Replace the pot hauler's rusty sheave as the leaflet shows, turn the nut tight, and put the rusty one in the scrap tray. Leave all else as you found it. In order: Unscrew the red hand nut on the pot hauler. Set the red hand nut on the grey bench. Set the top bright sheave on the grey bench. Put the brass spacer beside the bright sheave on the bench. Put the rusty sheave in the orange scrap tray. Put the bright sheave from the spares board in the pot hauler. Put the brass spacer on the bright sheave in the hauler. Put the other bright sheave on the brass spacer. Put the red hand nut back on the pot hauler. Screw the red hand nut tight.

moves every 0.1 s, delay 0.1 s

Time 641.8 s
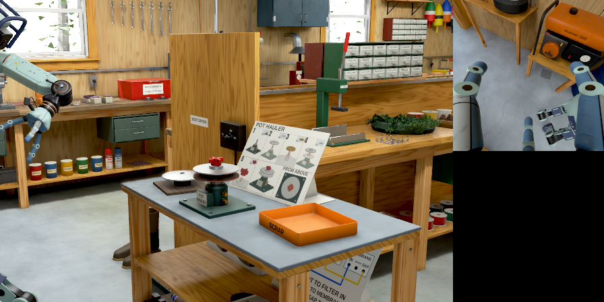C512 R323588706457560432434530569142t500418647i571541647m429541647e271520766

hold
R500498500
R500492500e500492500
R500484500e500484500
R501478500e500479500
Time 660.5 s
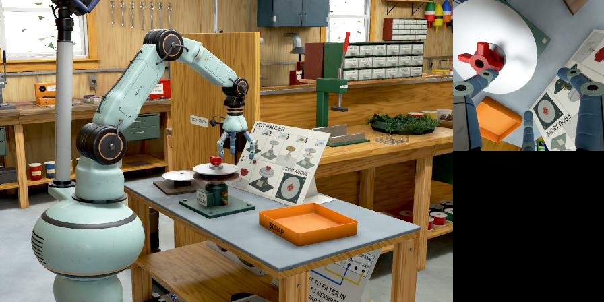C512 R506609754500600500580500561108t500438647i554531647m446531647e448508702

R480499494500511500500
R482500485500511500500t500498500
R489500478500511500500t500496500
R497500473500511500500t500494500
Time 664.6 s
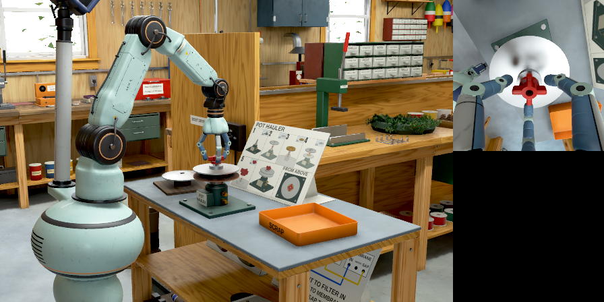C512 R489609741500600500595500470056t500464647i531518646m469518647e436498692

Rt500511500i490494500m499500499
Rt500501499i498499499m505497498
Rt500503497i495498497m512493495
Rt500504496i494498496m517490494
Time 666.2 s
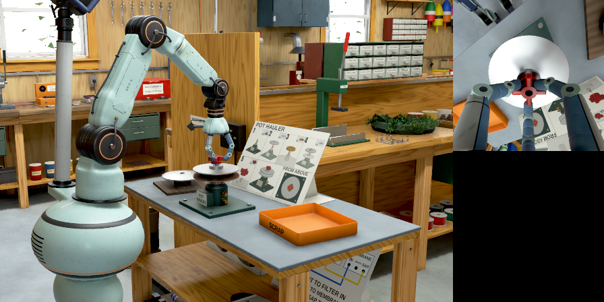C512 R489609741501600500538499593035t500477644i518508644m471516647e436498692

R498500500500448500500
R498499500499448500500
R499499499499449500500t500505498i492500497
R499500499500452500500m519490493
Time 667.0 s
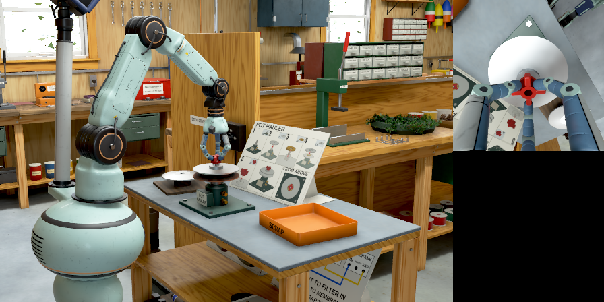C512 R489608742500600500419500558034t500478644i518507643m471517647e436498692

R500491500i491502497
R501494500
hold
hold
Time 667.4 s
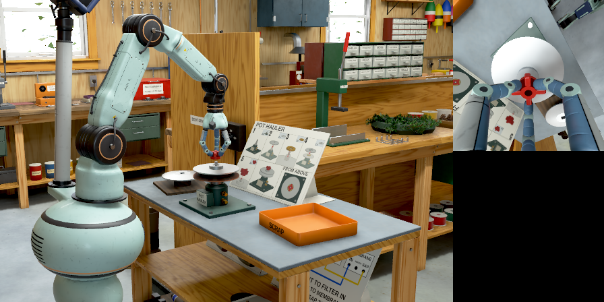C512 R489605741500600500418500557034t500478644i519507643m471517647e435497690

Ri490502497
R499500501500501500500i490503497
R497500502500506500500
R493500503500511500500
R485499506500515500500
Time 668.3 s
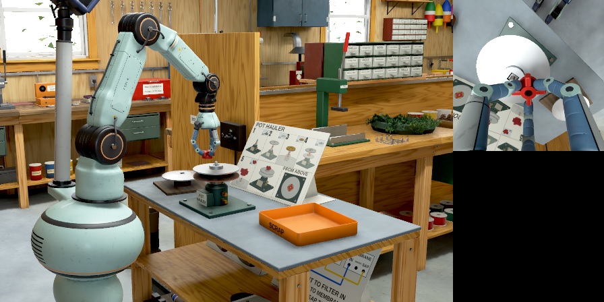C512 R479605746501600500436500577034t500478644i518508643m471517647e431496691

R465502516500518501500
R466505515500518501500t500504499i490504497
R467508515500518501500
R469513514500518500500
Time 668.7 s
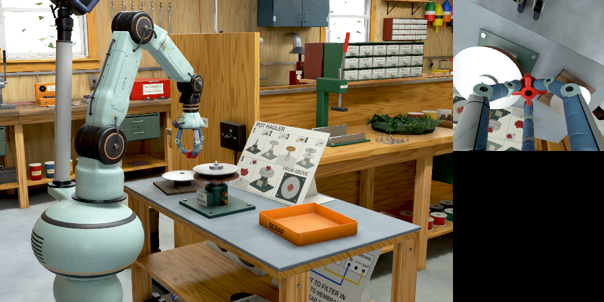C512 R465606752501600500459500591034t500479644i518508643m471517647e426495692

R471518514500519500500
R475524512501519501500
R480528509501518501500
R486532506500518500500
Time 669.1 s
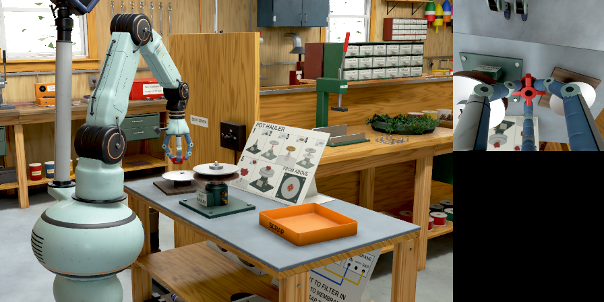C512 R452614758501600500485500599034t500479644i518508643m471517647e424496697

R489535505500518500500
R494536503501517500500
R497536501501517500500
R499535500500516500500
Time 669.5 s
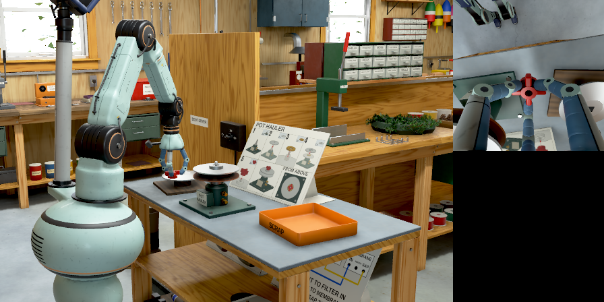C512 R447629760500600500512500599034t500479644i518508643m471517647e426502707

R499533500500516500500
R500528500501515500500
R500521500501513500500
R500516500500508500500
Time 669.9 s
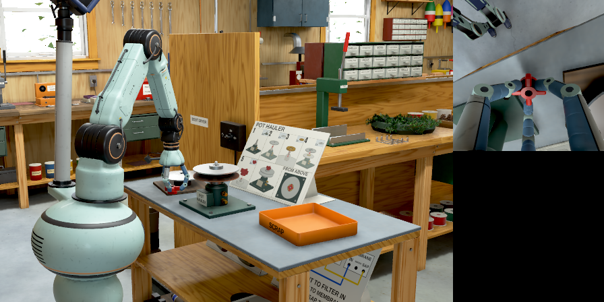C512 R447644761500600500536500593034t500479644i518508643m471517647e430509716

R500512500500504500500
R500509500t500502499m520490492
R500507499
R500504500
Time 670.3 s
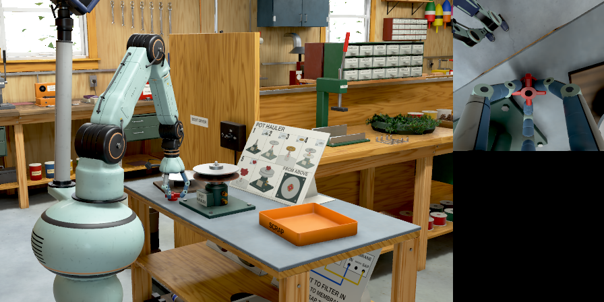C512 R446650761500600500543500590034t500479644i518508643m471517647e432512720

R500501500
Ri490504497
hold
R500501500i493502498m515492495
Rt500501500i497501500m505497499
Rt500499500i501501500m499501500
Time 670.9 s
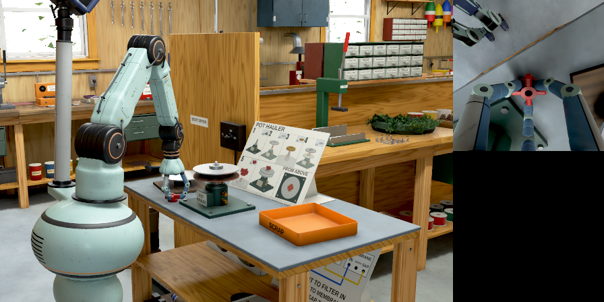C512 R446651761500600500543500590034t500478644i518508643m471517647e432513720

Rt500497500i503502500m498502500
Rt500495500i504503500m496502500
Rt500482502i516511502m490506500
Ri516512503m492504500
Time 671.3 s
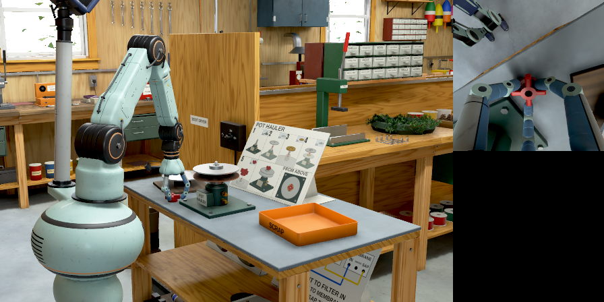C512 R446651760500600500543500590040t500475644i521509644m468519647e432513720

Ri511508502m498501499
Rm503499500
Ri501501500
R500498500m502499500
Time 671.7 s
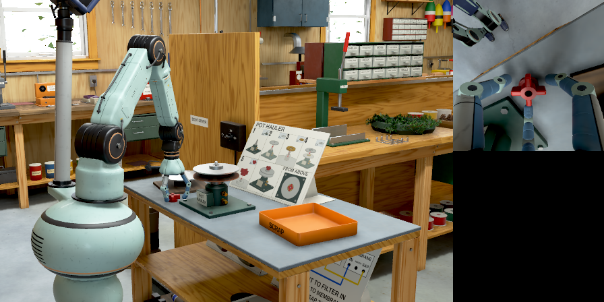C512 R447651761500600500543500590066t500460646i535520646m463521647e432513720

R500491500
R500481500
R500466500
R500455500
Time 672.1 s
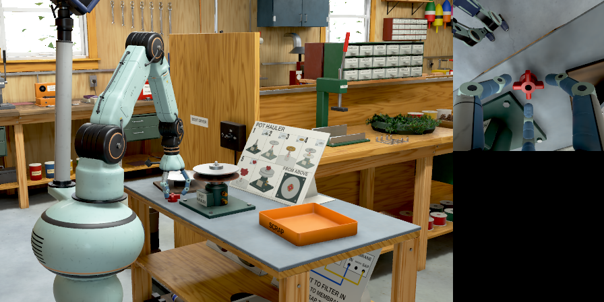C512 R447645760500600500543500590065t500459646i535520646m465521647e431510718

R503450499
R507450497
R513451494
R520455491
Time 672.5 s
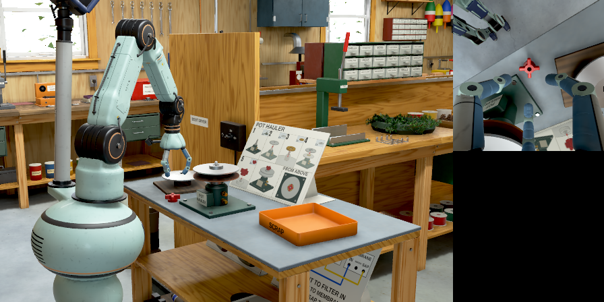C512 R449624760500600500543500590065t500459646i535520646m465521647e426500705

R529462487
R537469484
R542478481
R545487479
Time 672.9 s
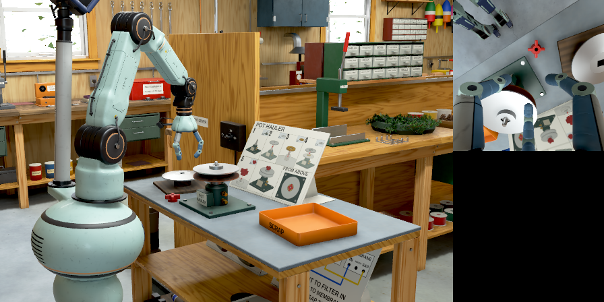C512 R462608754500600500543500590065t500459646i535520646m465521647e425495694

R546493479
R545498480
R539501482
R530501486
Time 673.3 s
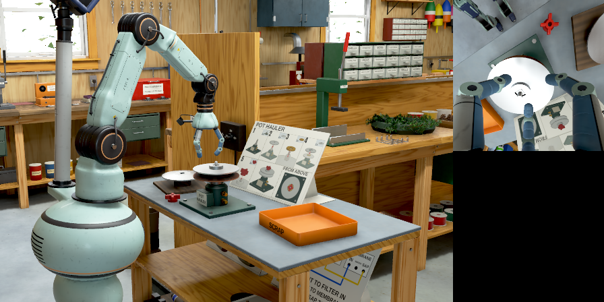C512 R481605745499600500543500590065t500459646i535520646m465521647e431496691

R519501491
R510501495
hold
hold
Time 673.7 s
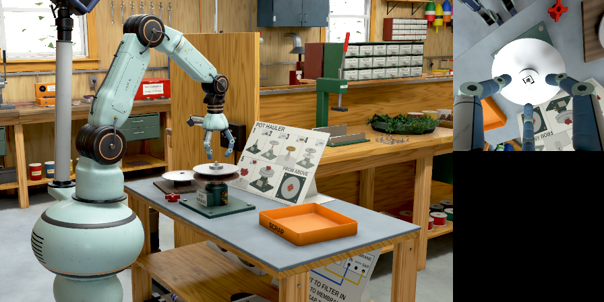C512 R489606741500600500543500590065t500459646i535520646m465521647e435497691

R500500500
hold
R500501500
R500506500
R500513500501499500500
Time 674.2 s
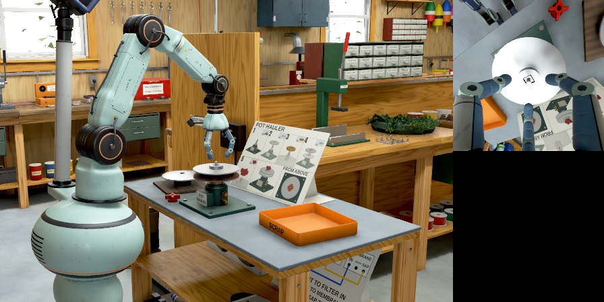C512 R489606741500600500543500590065t500459646i535520646m465521647e435497691

R501518500
R501519500
R500516500
R500512500
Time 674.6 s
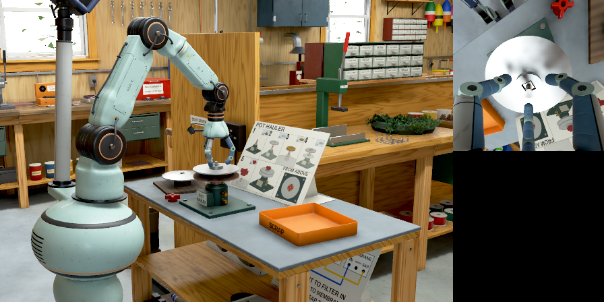C512 R489613741500600500542500591065t500459646i535520646m465521647e438499693

R500507500
hold
hold
Rt500505500i495498500m505497500
Rt500511500i490495500m510494500
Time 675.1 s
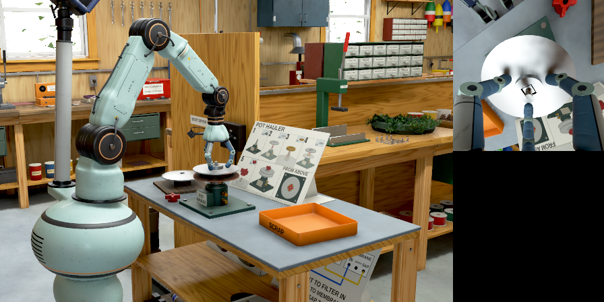C512 R489616741500600501542499591065t500459646i535520646m465520646e439500694

Rt500511500i490494500m510494500
Rt500511500i490494500m510494500
Rt500504499i495497498m506497498
Rt500514494i481489491m520489491
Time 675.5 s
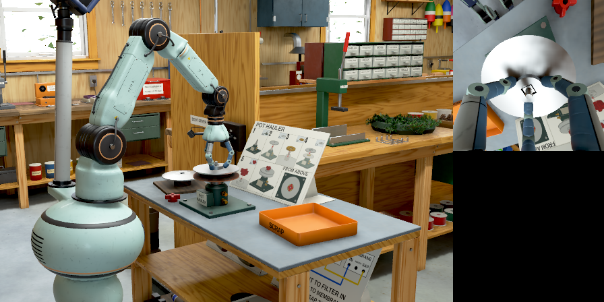C512 R489616741500600501542499591048t500469647i528516647m472516647e439500694

Rt500525488i469482481m532482481
Rt500528487i466480479m535480479
R500498500t500527487m534480479
R500493500i466481480
R500487500
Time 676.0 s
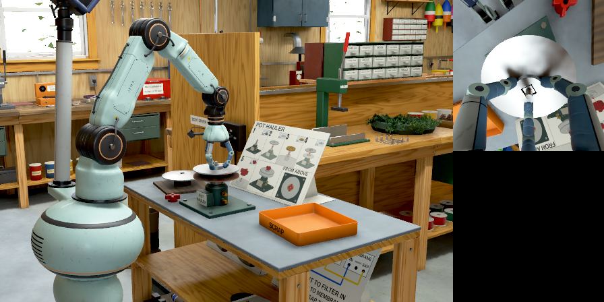C512 R489616741500600500542500591045t500470646i527515646m473516646e439500694

R500476500
R500469500
R500467500
R499473500
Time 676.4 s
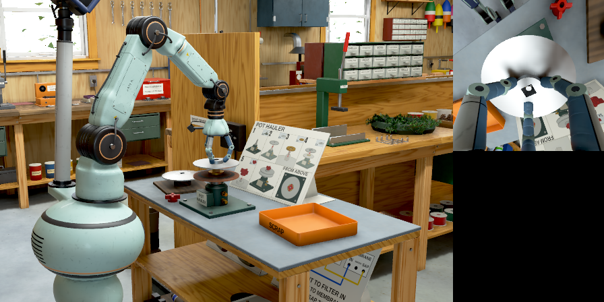C512 R489609741500600501542499591045t500470646i527516646m473515646e436498692

R499484500
hold
hold
R501496494
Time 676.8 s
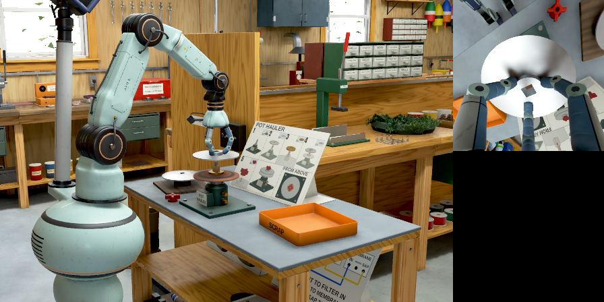C512 R489603742500600501542499591045t500470646i526516646m473515646e434497690

R502496486
R503496474
R505496463
R506496453
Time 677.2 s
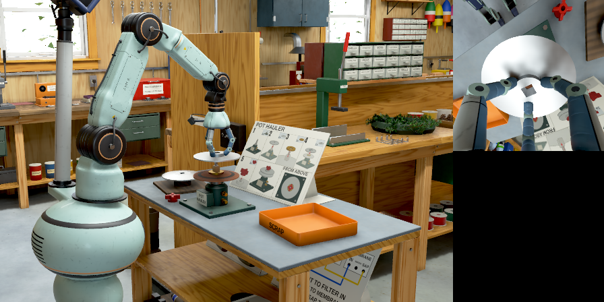C512 R490603736500600501542499591045t500470646i527516646m473515646e433496687

R507498448
R507498448
R507499447
R507503448
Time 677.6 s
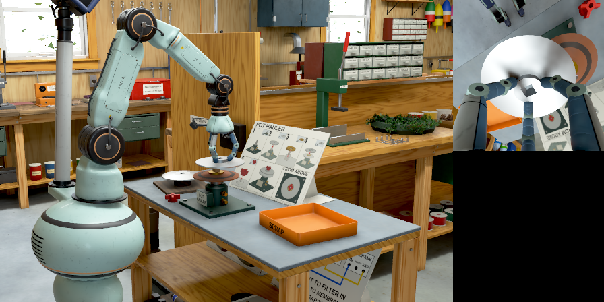C512 R494604715500600501542499591045t500470646i526516646m473515646e431493679

R507510449
R506521456
R505532463
R503540475
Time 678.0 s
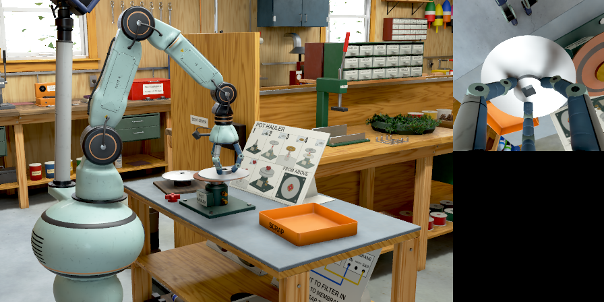C512 R497611693500600501542499591045t500470646i526516646m473515646e433493674

R502544485
R500545493
R499543498
R499536500
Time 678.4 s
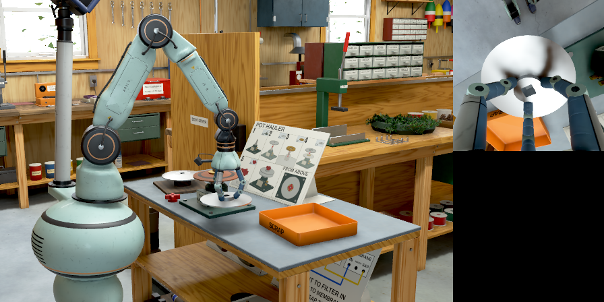C512 R498631685500600501542499591045t500470646i526516646m473515646e447499675

R499528500
R499518501
R499511501
R499507500
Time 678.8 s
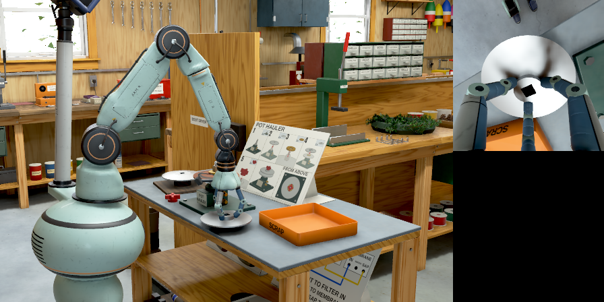C512 R498646685500600500542500591045t500470646i526516646m473515646e458506678

R499505500
R500501500
hold
hold
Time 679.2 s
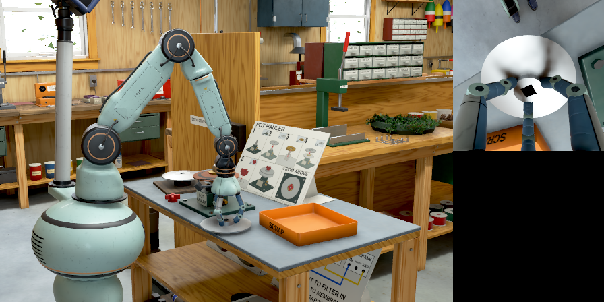C512 R498650686500600500542500591045t500470646i526516646m473515646e461509679

hold
R499500500t500514495i482489492m519490492
Rt500499500i499500500m501500500
Rt500498500i502501500m498501500
Rt500496500i503502500m497502500
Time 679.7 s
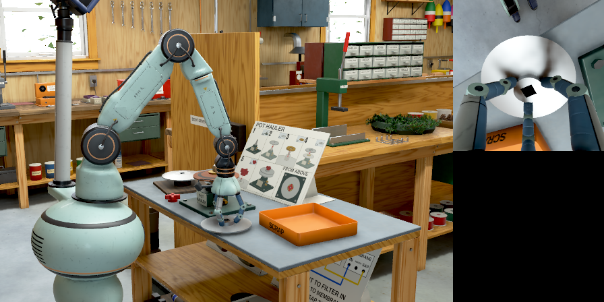C512 R498650686500600500542499591048t500468646i527517646m471516647e461509679

Rt500492500i507504500m493504500
Rt500492500i508504500m493505500
Ri505502500m495503500
hold
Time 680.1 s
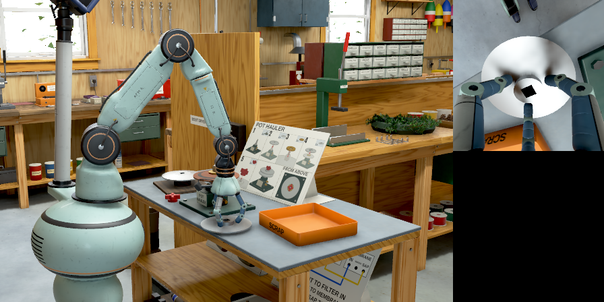C512 R498650685500600500542500591064t500460646i534520646m465520646e461509679

R500497500m500501500
R500491500
R500485500
R500479500m500499500
